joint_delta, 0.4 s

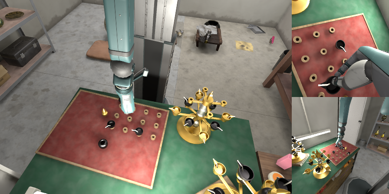R joints -7 83 92 -1 -22, 450 51 111, -45 -28 -85, 75 40 -53, 0, tips 15 39 125, 16 55 126, 6 44 70. Torso joints 970. Base. Camera 844 251 700, -61 -19 -77, -33 94 3

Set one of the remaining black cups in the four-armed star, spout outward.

R500502463587500501t501504499i501496499m500500500 B500500500
